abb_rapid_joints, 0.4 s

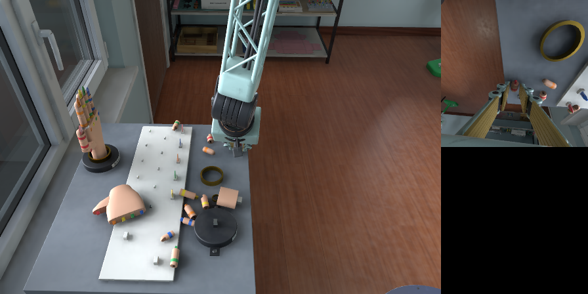R joints 18 69 104 -91 33 -14, 699 -416 810, -6 -55 -83, 99 -11 0, 29. Torso joints 329. Base. Camera 741 404 1544, 1 -74 -67, -100 -2 1
MoveAbsJ [18.4,68.7,103.9,-90.7,33.0,-13.7], vmax, fine, tool0;
g_MoveTo 29.3;
Set_torso [329.1];
Set_base [0.0,0.0,0.0];

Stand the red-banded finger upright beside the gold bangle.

MoveAbsJ [18.3,68.7,103.9,-90.6,33.0,-13.7], vmax, fine, tool0;
g_MoveTo 0.4;
